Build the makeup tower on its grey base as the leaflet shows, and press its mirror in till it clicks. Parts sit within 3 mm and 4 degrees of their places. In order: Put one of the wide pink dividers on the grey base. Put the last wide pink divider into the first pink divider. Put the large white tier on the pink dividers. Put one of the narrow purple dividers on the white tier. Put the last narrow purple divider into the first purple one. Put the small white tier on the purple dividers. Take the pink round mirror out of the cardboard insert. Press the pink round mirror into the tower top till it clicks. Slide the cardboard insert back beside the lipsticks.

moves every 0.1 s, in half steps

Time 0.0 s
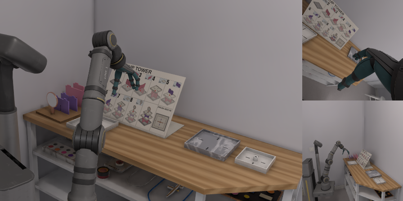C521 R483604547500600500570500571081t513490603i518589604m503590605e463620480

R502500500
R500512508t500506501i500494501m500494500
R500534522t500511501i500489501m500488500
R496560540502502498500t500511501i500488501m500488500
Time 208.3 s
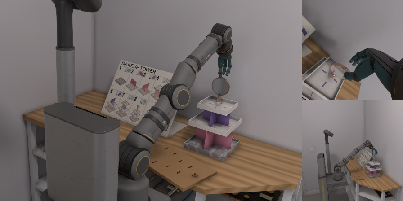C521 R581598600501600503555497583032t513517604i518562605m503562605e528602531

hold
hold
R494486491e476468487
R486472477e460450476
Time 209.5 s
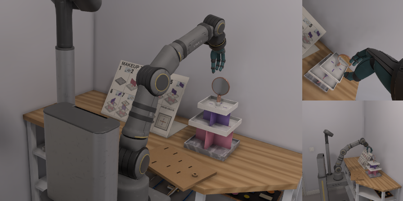C521 R570589583501600503555497583032t513517604i518562605m503562605e508582513

hold
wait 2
B499500500
B492499500
B480498500
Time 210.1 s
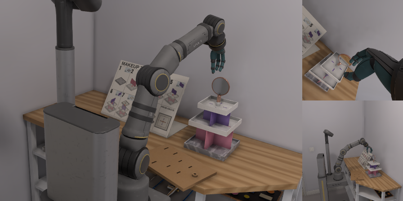C521 R570589583501600503555497583032t513517604i518562605m503562605e507582512

B464497500
B451497500
B442496501
B437495501
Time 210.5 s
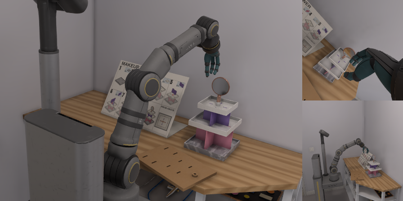C521 R560589567501600503555497583032t513517604i518562605m503562605e498582497

B437495501
B441495500
B450496500
B461497500
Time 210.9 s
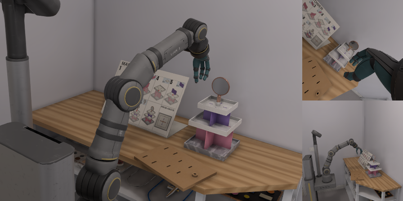C521 R548589546501600503555497584032t513517604i518562605m503562605e486582476

B476498500
B490499500
hold
hold
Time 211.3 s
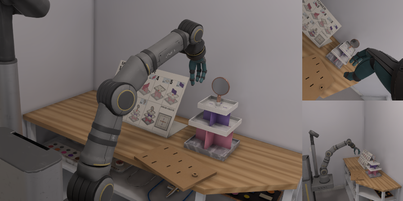C521 R545589541501600503555497584032t513517604i518562605m503562605e483582471

hold
hold
hold
hold
R505518497500492500500t500496500i500504500m500504500
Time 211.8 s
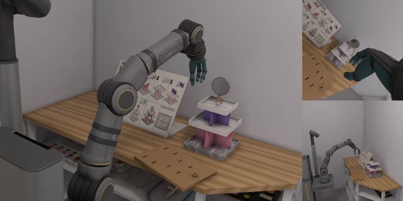C521 R545589541501600503555497584032t513517604i518562605m503562605e483582471

R508538491502482498500t500490500i500510500m500510500
R511560486504472499500t500485500i500514500m500514500
R514574482504464499500
R516584483504460499500t500493500
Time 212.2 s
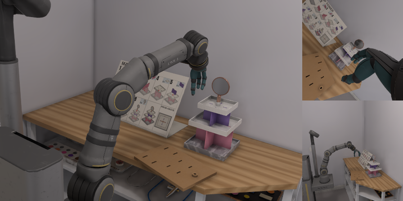C521 R547598539501600505542495591057t513505604i518574605m503575605e481581466

R518590483505458497500
R518590483505458497500
R516590481504458499500
R516590483506456499500
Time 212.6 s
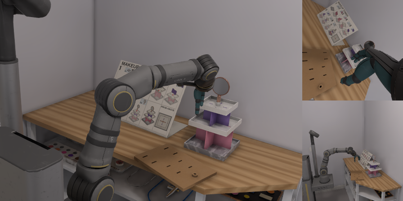C521 R549614536501600508517492598062t513502604i518576605m503576605e483580464

R516590483506456501500
R515590485506456499500
R515590485504458501500
R515592487504458499500
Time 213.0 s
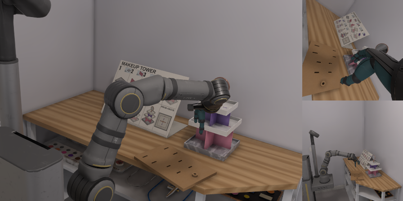C521 R552631533499599512490488599062t513502604i518576605m503576605e489583467

R513592486504458501500
R512592488506456501500
R510592488506456501500
R510592490506456501500
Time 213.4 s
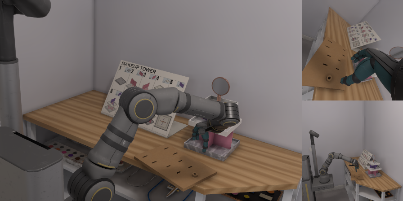C521 R554647531495599514464485592062t513502604i518576605m503576605e499589472

R508592491504458501500
R507586493504460503500
R507580495504464503500
R505564497504470503500
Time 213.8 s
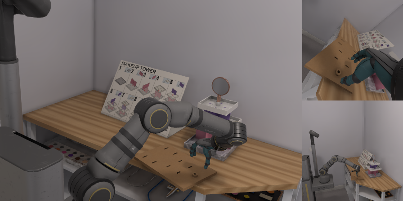C521 R555663530490598515442482580062t513502604i518576605m503576605e509598476

R502548498502478500500
R500526500
R500512500500494500500
R500502500
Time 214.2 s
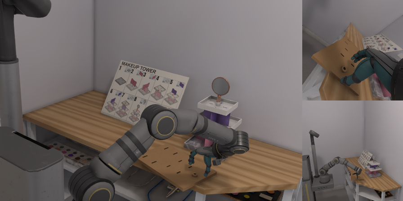C521 R555670530488598514434481573062t513502604i518576605m503576605e513602478

hold
hold
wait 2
R500514500t500502500i500499500m500499500
R498530500t501517500i499489501m500495500e502508511
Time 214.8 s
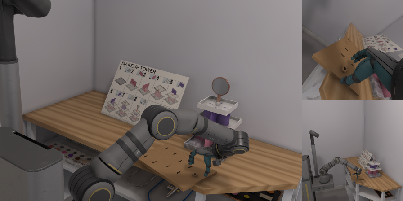C521 R555670530488598514434481573061t513502604i518576605m503576605e513603478

R496540499t500503500i500497500m500498500
R496536501t500511500i500492500m500496500
R498530500t500496500i500502500m500499500
R500524500i500502500
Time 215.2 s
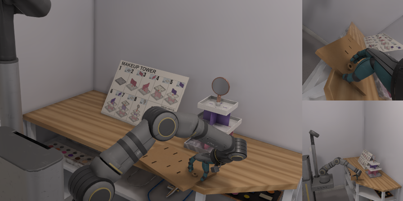C521 R555677530488598514434481573046t513512605i518569606m503572605e514604480

hold
Rt500497500
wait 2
Rt500505500i500495500m500494500
Rt500510500i500489500m500489500
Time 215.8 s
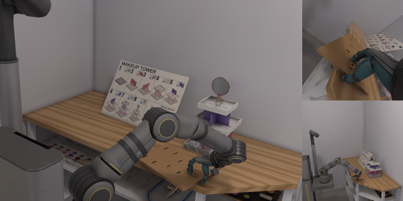C521 R555679530488598514434481573051t513508605i518571605m503571605e514605480

Rt500503500i500498500m500499500
Rt500507499i500496499m500498499
R500502500t500511498i500495499m500498499
Rm500496499
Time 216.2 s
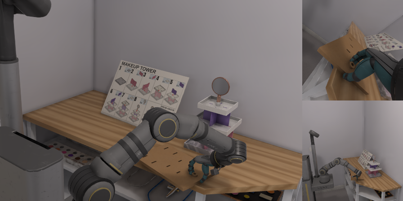C521 R555679530488598514434481573039t513515604i518565605m503567605e514605480

Rt501510499i500493500m500495500
Rt501508499
hold
Rt501509499i499493499
R498502510t501510498
R488502530498498500500
R478502549t501512498i499492498m501495499
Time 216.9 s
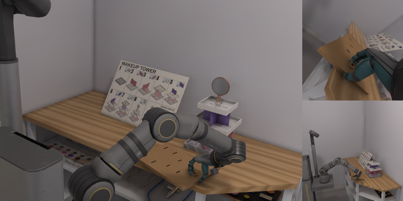C521 R554679531487598514434481573038t513514604i518564605m503565605e514605480

R469502557500496500500
R461502556
R455502553
R452500548
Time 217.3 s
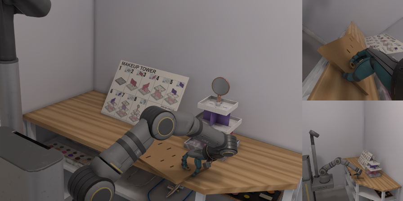C521 R548679541487598514433481572038t513514604i518564605m503565605e512605484

R453500542
R463500532
Rt501511499i500494500m500497500
Rt500510499i500495500
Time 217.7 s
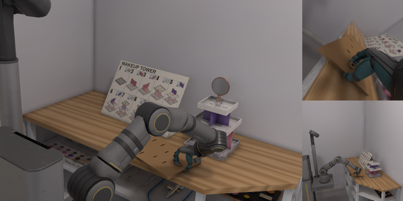C521 R541679547487598514433481572037t513514604i518564605m503565605e509603485

Rt500509499i500496500
Rt500510498i500495499
Rt500512498i500494499
Rt501513498i500493499m500496499
hold
Ri499494499 B500503500
Rt501512498 B500511500
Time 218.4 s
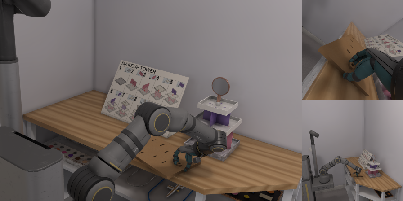C521 R541679547487598514433481572037t513514604i518563605m503565605e508603485

R498502502 B499523500
B498535500
B498547500
B498556500
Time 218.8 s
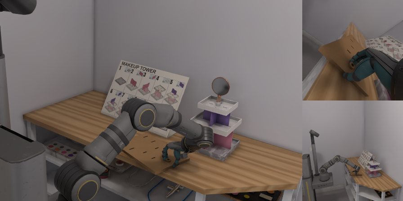C521 R528679555487598514433481572037t513514604i518563605m503565605e498603492

B498563500
B497568501
B497570501
B497570500
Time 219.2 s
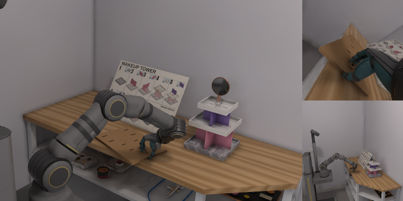C521 R504679570487598514433481571037t513514604i518563605m503565605e475603506

B497567500
B497563500
B497556500
B498547500
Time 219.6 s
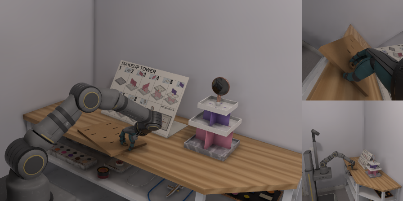C521 R483679583487598514433481571037t513514604i518563605m503565605e453603520

B499535500
Rt499512498 B499523500
B499511500
hold
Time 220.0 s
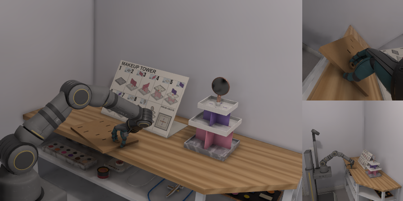C521 R476679587487598514433481571037t513514604i518564605m503565605e444603526

hold
R481500513
R458500527
R438500539500502500500
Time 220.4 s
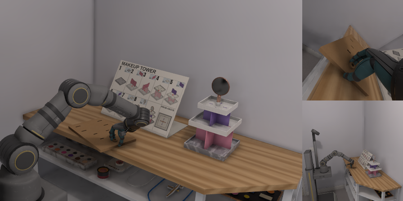C521 R472679590487598514433481571037t513515604i518564605m503565605e442602526

R431500542500504500500
R431500542500506500500t500510498
R429500541500506500500
R429500541500508500500t500511498
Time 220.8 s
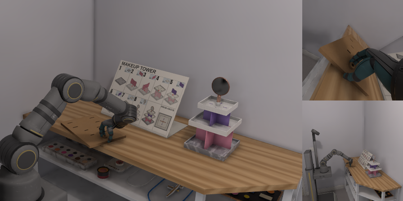C521 R459679597488598515435481574037t512514604i518563605m503565605e437598527

R429498541500508500500
R429500541500510500500t501512498
R429498541500512500500
R427498539500514500500t501510499i500495500
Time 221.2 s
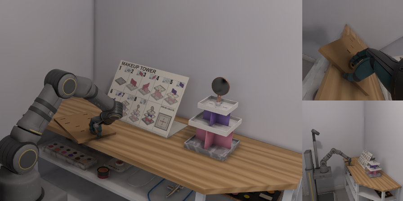C521 R447678605489598515440481578037t512515604i518563605m503565605e431595527

R427498539500514500500t501509499i500496500
R428500537500518500500m501496499
R428500537500520500500
R428500535500526500500e460484498
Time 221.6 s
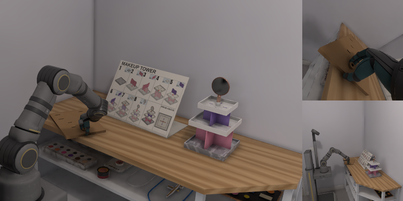C521 R433678612490598516450481584037t513514604i518563606m503565605e425592527

R426500535500528500500t501510499
R427498533500532500500
R426498535500536500500t501511498i499495499
R428498535500540500500t501512498i499494499
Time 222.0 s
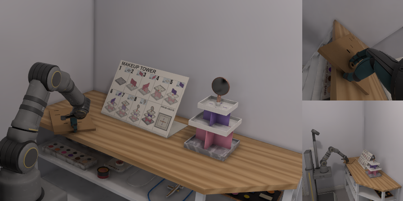C521 R420678618494598518468481593037t512515604i518563605m503565605e418590527

R430498537502542500500
R436498539502544500500m500495499
R442500540500544500500t502510498i499495499
R445500542498546500500t502509499m500496499
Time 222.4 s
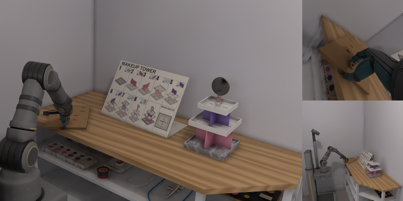C521 R409678625499598519494481598037t512515604i518563605m503565605e412590528

R447500545500546500500t502510498
R447498553500546500500t504512498i499495499m501495499
R448498559500546500500t505513498e407540531
R451498564500546500500e428548537
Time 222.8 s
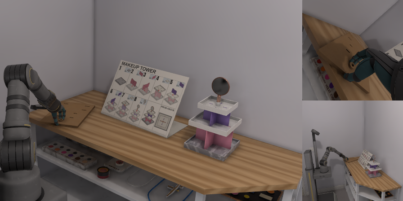C521 R399678635504598518522482596037t511514604i518563605m504565605e395594534

R451498564502546498500e438556539
R455498567502544498500e457566545
R459498563502540500500e469572547
R467498555500532500500e485568544
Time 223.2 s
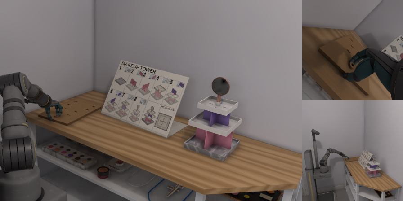C521 R392678645508598517544481588037t513515604i518563605m504565605e386605541

R478498541500524500500t502508499i499496500m500496500e495556536
R489498524502514500500e502534523
hold
hold
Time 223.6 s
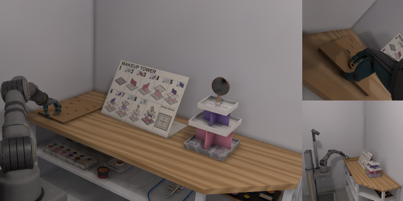C521 R389678650510598516553481582037t514514604i518564606m503565605e385612546

R502498498500500500500t501510499i500495499m500496499
Rt501511499i500494499
Rt501512498i499493499m500495499
hold
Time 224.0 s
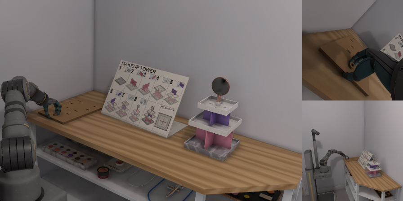C521 R389678650510598516553481582037t514515605i518563605m503565605e385612546

Rt501508499i499496499m500497499
Rt500502500i500499500m500499500
Rt500499500i501500500m500501500
Rt500499500i500501500m500501500
Rt500498500i500502500m500502500
Rt500498500i500503500m500503500
Rt500494500i500506500m500506500
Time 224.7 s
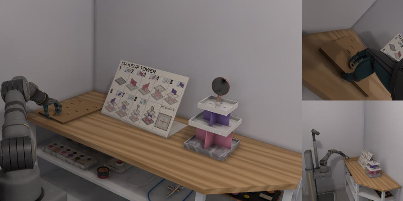C521 R389678650510598516553481582042t514512605i518566606m503568605e385612546

Rt500490500i500510500m501509500
Rt499492500m501507500
hold
Rm500501500
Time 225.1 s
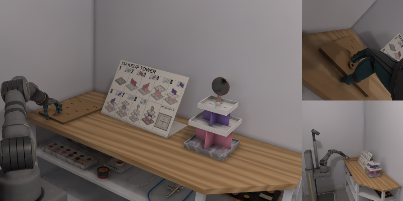C521 R389678650510598516553481582060t513503605i518576606m503576605e385612546

hold
R502496500
R502480498
R503460496
R505438483
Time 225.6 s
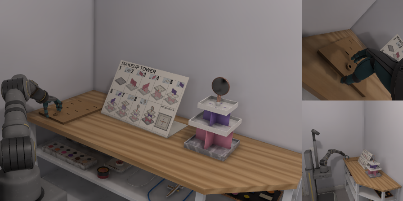C521 R389674650510598516553481582060t513503605i518576606m503576605e386611545

R508426469
R510420457
R511422453
R510436459
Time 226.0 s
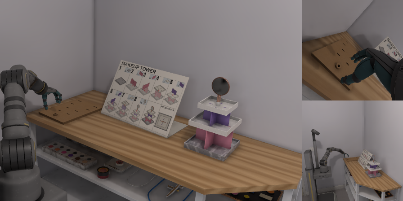C521 R390660643510598517553481582060t513503605i518576606m503576605e388600538

R508452469e502466466
R505474483
hold
hold
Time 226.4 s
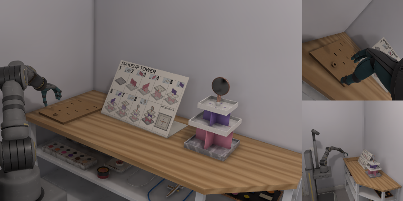C521 R391656640510598516553481582060t513503605i518576606m503576605e389596534

hold
hold
hold
hold
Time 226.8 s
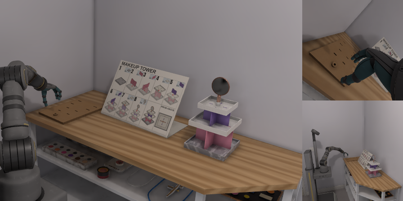C521 R391656640510598516553481582060t513503605i518576606m503576605e389596534

hold
hold
hold
hold
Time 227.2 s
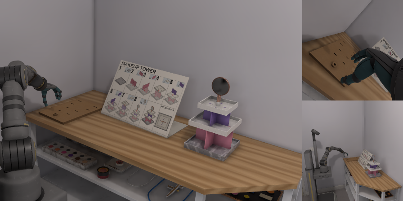C521 R391656640510598516553481582060t513503605i518576606m503576605e389596534

done
